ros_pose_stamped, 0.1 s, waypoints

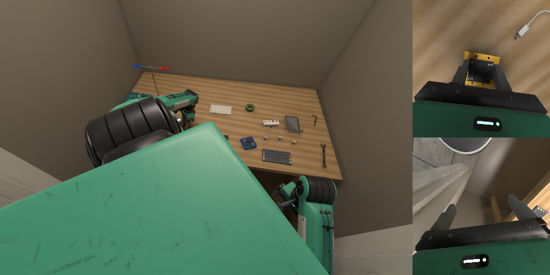R 419 66 1017, 0 0 -100, 0 100 0, 110. L 315 755 834, -26 1 -97, 4 100 0, 49. Camera 89 68 1683, 28 51 -81, 88 -48 0
right_pose: {position: {x: 0.4187, y: 0.0662, z: 1.0168}, orientation: {x: 0.000, y: -1.000, z: 0.001, w: 0.001}}
right_gripper: {position: 0.1100}
left_pose: {position: {x: 0.3146, y: 0.7552, z: 0.8338}, orientation: {x: -0.021, y: -0.991, z: -0.002, w: 0.132}}
left_gripper: {position: 0.0488}

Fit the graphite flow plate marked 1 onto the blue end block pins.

right_pose: {position: {x: 0.4189, y: 0.0658, z: 1.0167}, orientation: {x: 0.000, y: -1.000, z: 0.001, w: 0.000}}
left_pose: {position: {x: 0.3148, y: 0.7551, z: 0.8522}, orientation: {x: -0.022, y: -0.991, z: 0.000, w: 0.133}}
left_gripper: {position: 0.0378}
